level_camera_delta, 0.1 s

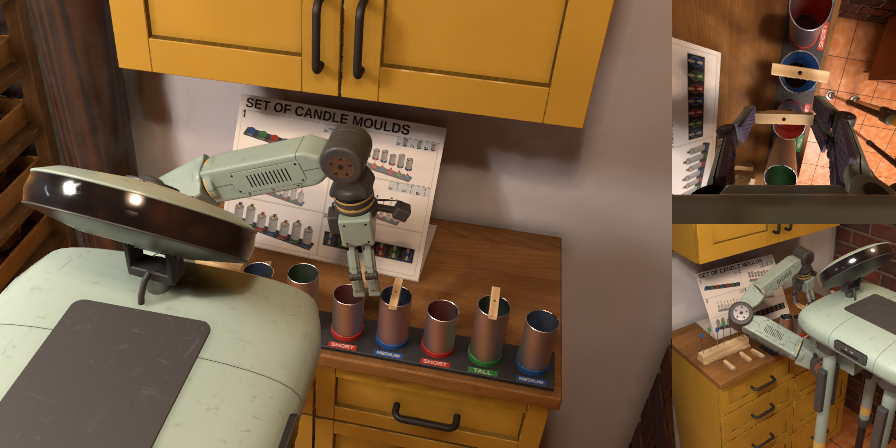R 78 870 1027, 18 98 5, -7 6 -100, 71. Camera 1017, 2 60 80, 100 -3 0

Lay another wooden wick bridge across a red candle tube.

R481514496495512501487
